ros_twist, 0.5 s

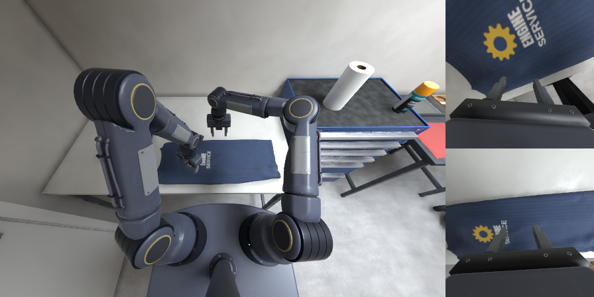R 533 19 967, -4 0 -100, 3 -100 0, 56. L 365 160 913, -7 12 -99, -57 -82 -6, 59. Base. Head 0 57. Camera 43 0 1587, 54 0 -84, 0 -100 0

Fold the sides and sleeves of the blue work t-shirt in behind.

right_twist: {linear: {x: 0.000, y: 0.000, z: 0.000}, angular: {x: 0.00, y: 0.00, z: 0.00}}
right_gripper: {position: 0.056}
left_twist: {linear: {x: -0.002, y: -0.109, z: -0.018}, angular: {x: -0.01, y: -0.16, z: 0.51}}
left_gripper: {position: 0.059}
cmd_vel: {linear: {x: 0.000, y: 0.000}, angular: {z: 0.000}}
head: {pan: 0.00, tilt: 0.00}
